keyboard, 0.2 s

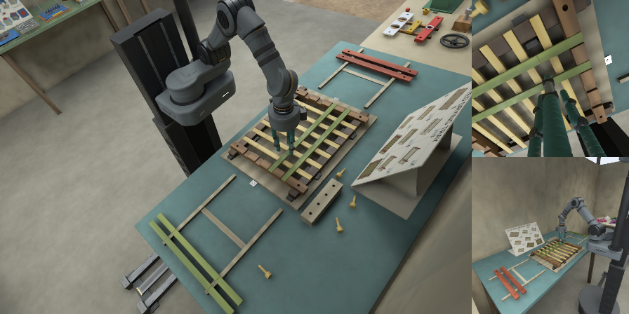R 40 806 645, 0 100 0, -47 0 -88, 42. Base. Camera 869, -15 78 61, 98 18 0

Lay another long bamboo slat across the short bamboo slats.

> a31 r1 s33 e8
